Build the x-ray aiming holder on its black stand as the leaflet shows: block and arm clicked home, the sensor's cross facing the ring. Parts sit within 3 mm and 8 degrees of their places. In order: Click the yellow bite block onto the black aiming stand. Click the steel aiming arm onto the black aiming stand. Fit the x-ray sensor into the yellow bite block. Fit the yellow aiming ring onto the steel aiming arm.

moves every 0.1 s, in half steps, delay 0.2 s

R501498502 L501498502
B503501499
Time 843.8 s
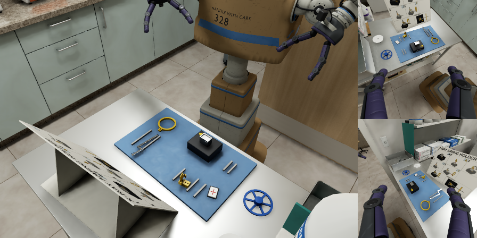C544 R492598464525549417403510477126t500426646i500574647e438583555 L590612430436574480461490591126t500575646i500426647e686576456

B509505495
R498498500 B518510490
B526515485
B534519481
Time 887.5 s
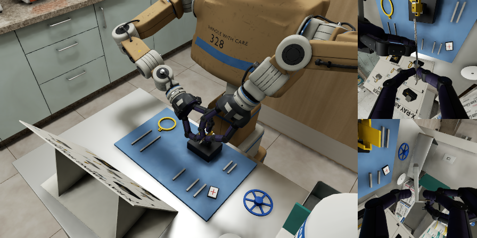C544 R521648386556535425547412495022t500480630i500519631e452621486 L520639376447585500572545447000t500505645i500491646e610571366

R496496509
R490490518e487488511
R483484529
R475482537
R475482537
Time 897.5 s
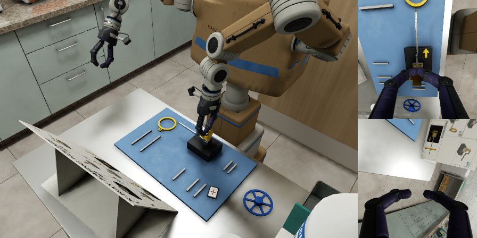C544 R426639463467574442474434430022t500480630i500519631e440593554 L523668409495600495567507573000t500507645i500493646e563558396

hold
L502514499t500495499i500511496
L502504499t500494498i500512495
L504494499t500493498i500513495
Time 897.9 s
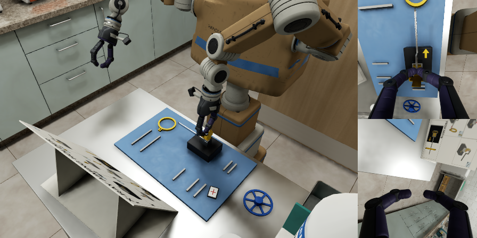C544 R426639463467575442474434430022t500480630i500519631e440593554 L523668409495600495567507573000t500506644i500492646e563558396

L504486501t500494498i500510496
L501484504t500498499i500502499
L496488507t500507500i500491501
L491492512t500508501i500491501
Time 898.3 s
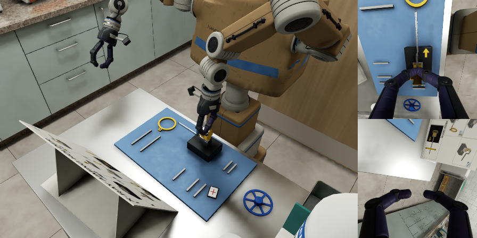C544 R426639463467575442474434430022t500480630i500519631e440593554 L523666409495600495567507574000t500505645i500495645e564557397

L490500514t500508501
L493508511i500496501
L497512505
L500514502
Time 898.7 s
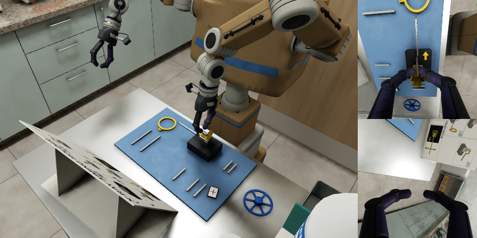C544 R426639463467575442474434430022t500480630i500519631e440593554 L520666411495600495567507573010t500513646i500487646e562558399

L502512500
L504506501
hold
hold
